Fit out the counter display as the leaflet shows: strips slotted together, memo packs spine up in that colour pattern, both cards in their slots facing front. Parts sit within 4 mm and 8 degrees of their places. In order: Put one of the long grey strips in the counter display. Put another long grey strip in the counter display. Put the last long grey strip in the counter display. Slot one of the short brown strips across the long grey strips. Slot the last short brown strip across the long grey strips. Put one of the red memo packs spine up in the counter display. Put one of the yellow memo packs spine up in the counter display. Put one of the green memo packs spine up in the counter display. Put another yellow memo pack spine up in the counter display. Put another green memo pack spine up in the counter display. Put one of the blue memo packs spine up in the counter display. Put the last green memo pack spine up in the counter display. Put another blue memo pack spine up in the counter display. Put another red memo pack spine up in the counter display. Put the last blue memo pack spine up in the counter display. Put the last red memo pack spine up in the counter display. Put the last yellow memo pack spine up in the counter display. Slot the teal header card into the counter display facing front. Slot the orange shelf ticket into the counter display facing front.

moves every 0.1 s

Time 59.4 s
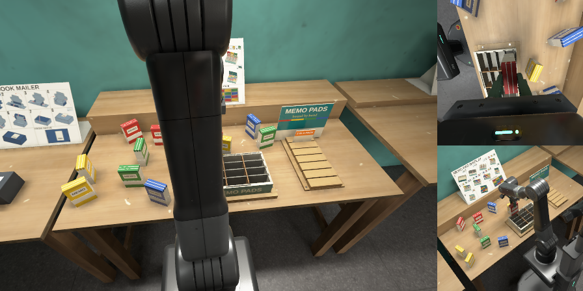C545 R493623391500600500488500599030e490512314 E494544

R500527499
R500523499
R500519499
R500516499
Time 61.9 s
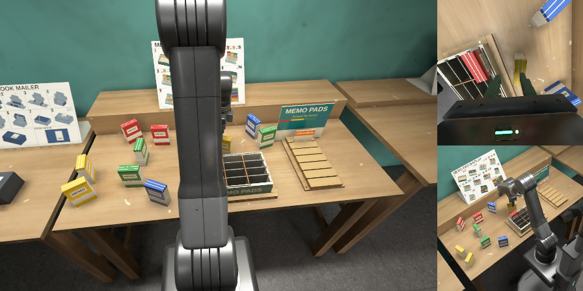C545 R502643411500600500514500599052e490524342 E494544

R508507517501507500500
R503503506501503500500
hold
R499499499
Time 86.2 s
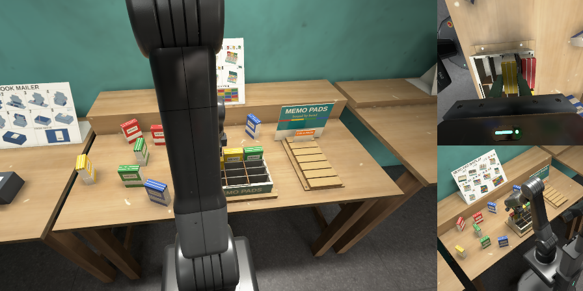C545 R495647381500600505488495599030e488515322 E494544

R500503499
hold
R500499499
hold
hold
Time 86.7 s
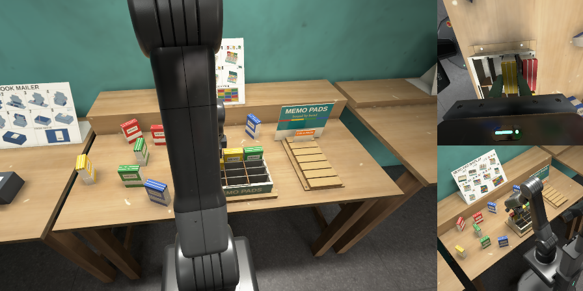C545 R495648381500600505488495599030e487515323 E494544

hold
R499499499
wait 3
R500500500500500500510
hold
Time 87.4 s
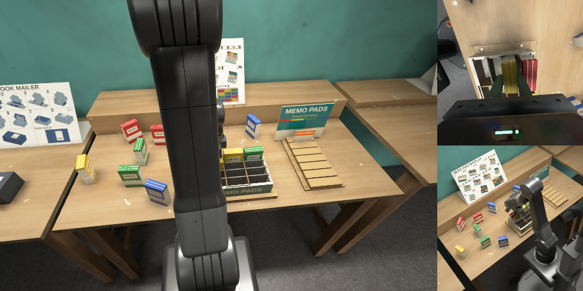C545 R494648381500600505488495599030e487515324 E494544

R500494499
R500482499
R495473499
R485472498500500500492
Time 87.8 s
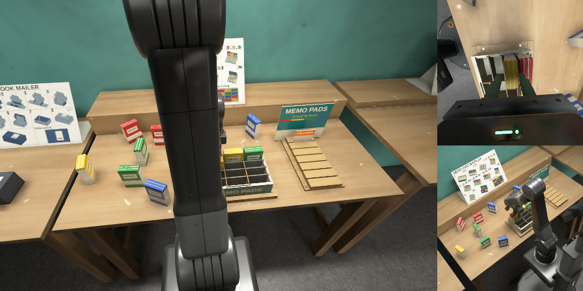C545 R494642381500600505488495599040e488513318 E494544

R473480497500501500514
R461492497499501500500
R453502497
R449506496499501501500
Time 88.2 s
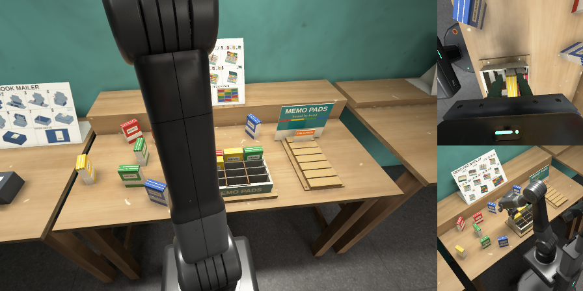C545 R478637380501600504489496599037e484512313 E494544

R448507495499502501500
R448507495
R448507496499501501500
R448506496499502501500
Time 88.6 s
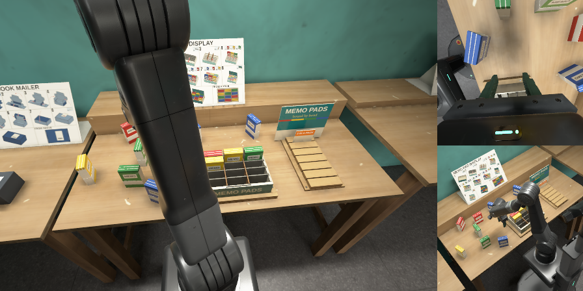C545 R456640378501600503491497600054e476514316 E494544

R448506496499502501500
R447506496499501501500
R448507496499501501500
R449507495499502501500
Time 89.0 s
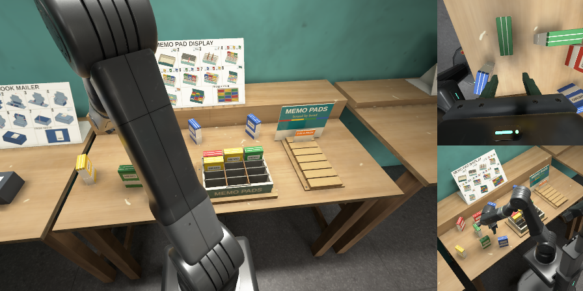C545 R433643376501600502493498600054e464518319 E494544

R453506496
R462504497499501501500
R475502498
R490501499
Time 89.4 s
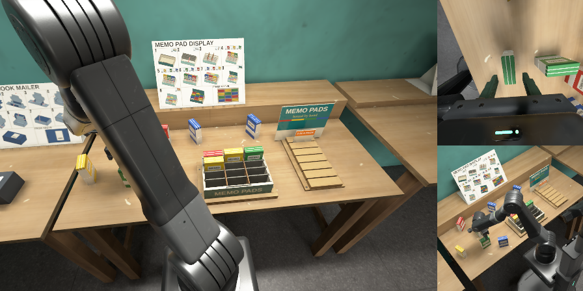C545 R417645374501600500495500600054e456522321 E494544

hold
hold
R501499499
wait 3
R502499500
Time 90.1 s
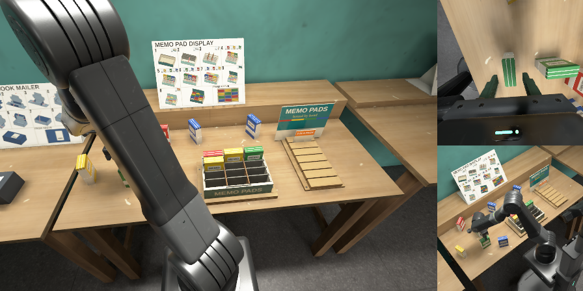C545 R416645374500600500495500600054e455522321 E494544

hold
hold
R501499499
hold
R500505499
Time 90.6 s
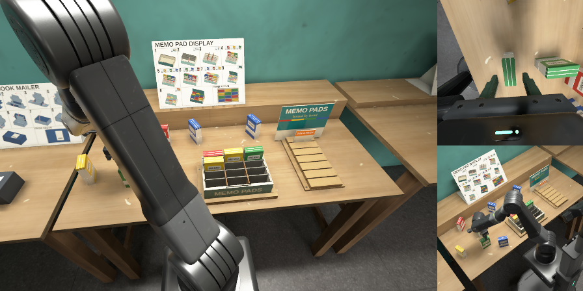C545 R416645374500600500495500600054e455522321 E494544

R500512499
R500516498
R500515498
R501509499
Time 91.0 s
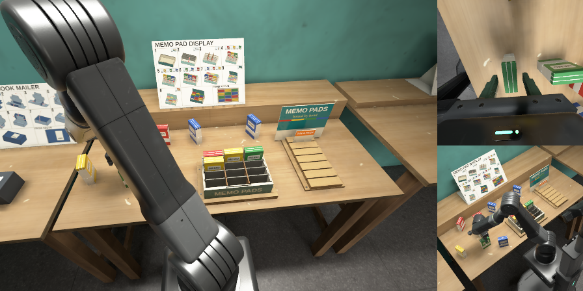C545 R416652374500600500495500600054e452524323 E494544

hold
R501499499
R501499499500500500471
hold
hold
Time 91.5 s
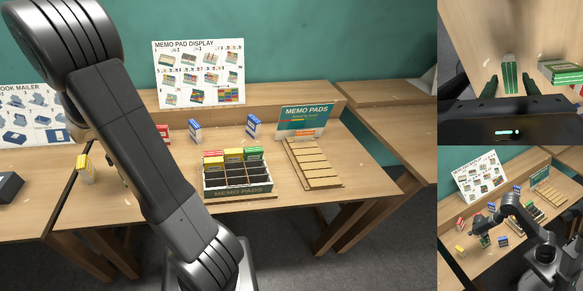C545 R416652374500600500495500600054e452524323 E494544

hold
hold
hold
R501498499
R503488499
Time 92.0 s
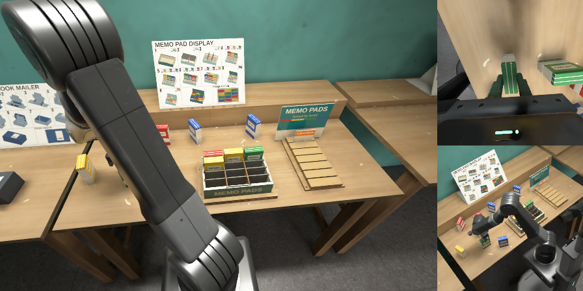C545 R416652374500600500495500600030e452524323 E494544

R506477500500500500493
R517472501500499500504
R529472502
R540474502501499500500
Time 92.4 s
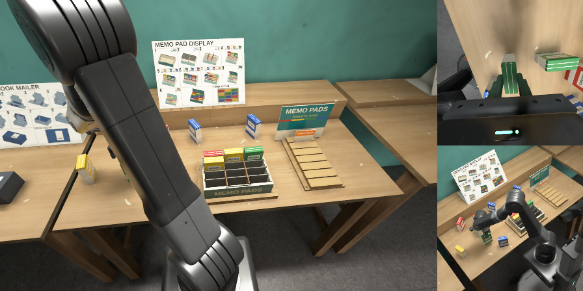C545 R423642374500600500494500600030e460519319 E494544

R545477503
R548478503
R548478504501499500500
R548478503
